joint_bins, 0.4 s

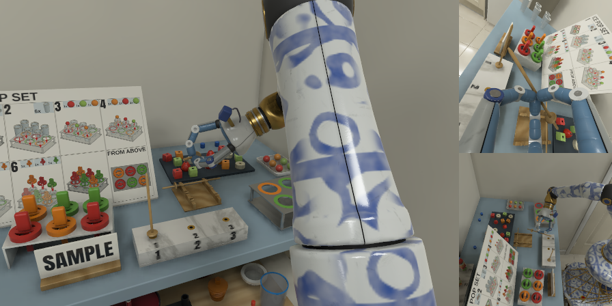R joints 11 35 -23 95 68 88 -50, 559 -26 156, 25 81 -52, 97 -22 12, 2, tips 0 -8 133, 9 6 133, -7 3 133. Torso joints 474. Base. Camera -21 174 438, 82 -41 -40, -43 -90 5

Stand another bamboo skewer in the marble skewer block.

134 131 131 141 140 141 167 0 128 128 128 128 128 128 128 128 128 128 128 128 128
